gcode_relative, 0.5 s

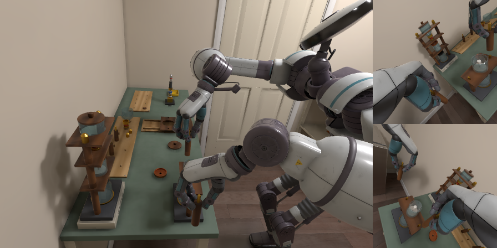R 654 161 251, 0 0 -100, 83 56 0, 12, tips 22 42 153, 34 73 154, 9 75 155. L 650 441 225, 0 1 -100, -97 25 0, 12, tips 22 -40 153, 34 -71 154, 9 -73 155. Base. Camera 745 845 679, -10 -87 -49, -99 7 8

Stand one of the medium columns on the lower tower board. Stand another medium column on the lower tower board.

T1 G91 G1 X-8.3 Y9.3 Z-4.6 A0.0 B0.0 C0.0 S0.3
T2 G91 G1 X-3.6 Y24.5 Z-23.9 A0.0 B-0.1 C-0.2 S0.0
